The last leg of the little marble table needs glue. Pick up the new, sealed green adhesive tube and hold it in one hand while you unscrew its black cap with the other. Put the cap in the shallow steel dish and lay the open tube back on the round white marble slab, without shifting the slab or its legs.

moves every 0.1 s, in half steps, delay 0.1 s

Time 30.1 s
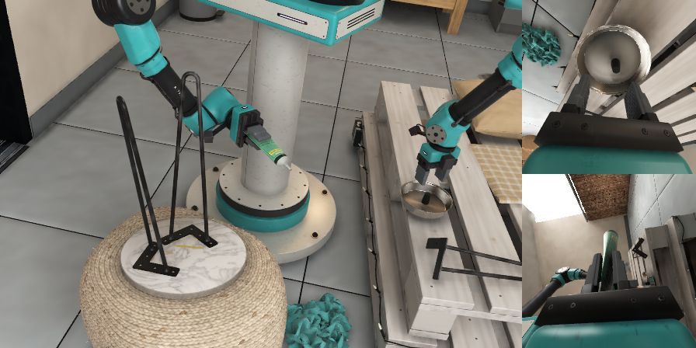C536 R517677528559506420495600504014 L635707545499600500596501529057

L399440463502570506500
L393446465502576506500
L391448466503578508500
L392446463501578509500
L395446463500578507500
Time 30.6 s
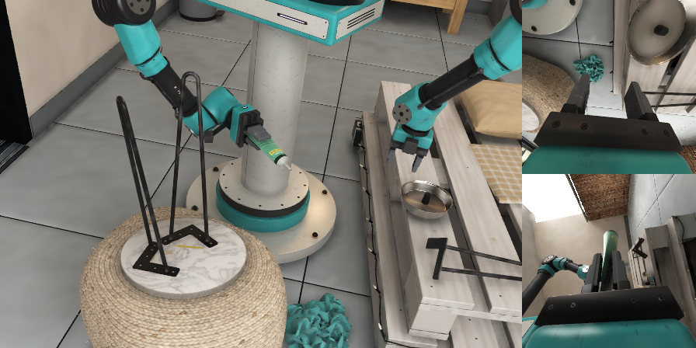C536 R517677528559506420495600504014 L607690536496600504593506463057

L395448463500578507500
L396448465498578508500
L394448466498580508500
L395448468497582507500
L392450470496584508500
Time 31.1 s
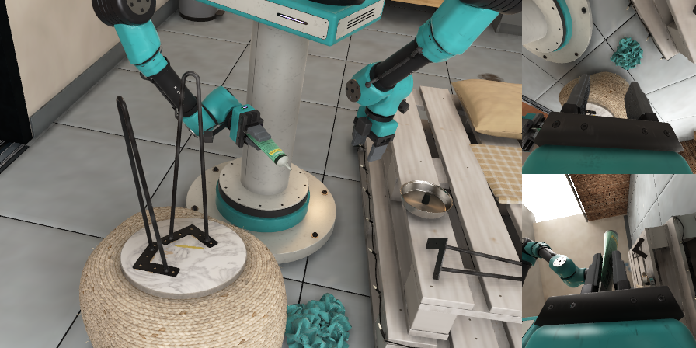C536 R517677528559506420495600504014 L578676527494600508541509409057

L391452473494584509500
L389456472494584509500
L387458474491586508500
L385462475488588508500
L388472478488584508500
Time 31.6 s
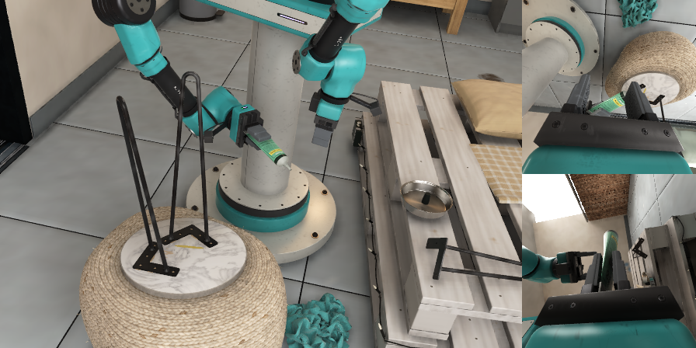C536 R517677528559506420495600504014 L547663520493600506461503408057

L400490482490572507500
L420508487492558506500
L451524492493534505500
L477530499497514502500
L493520500498504501500
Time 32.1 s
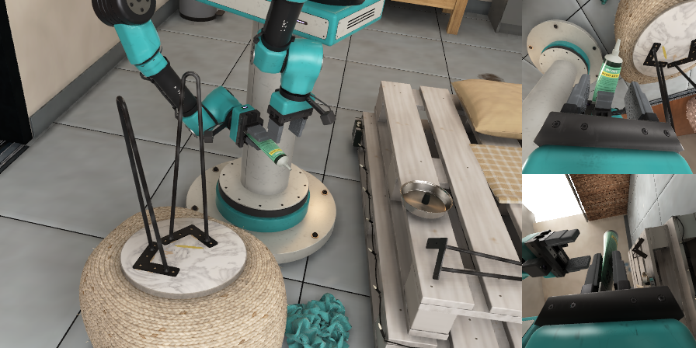C536 R517677528559506420495600504014 L526664516491600502420494440057

L500508500
hold
hold
L500500500
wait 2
L498518501503502501500
L494534502507504500500
